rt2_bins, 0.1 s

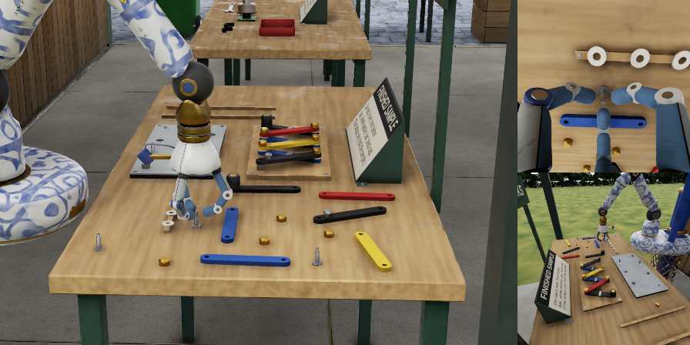R 475 37 882, 0 0 -100, 20 98 0, 23, tips 0 -20 132, 17 10 132, -17 9 133. Base. Camera 1043 -1329 1491, -29 90 -34, 95 31 0

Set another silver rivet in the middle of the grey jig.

0 128 128 126 127 126 126 213 128 128 128 128 128 128 128 128 128 128 128 128
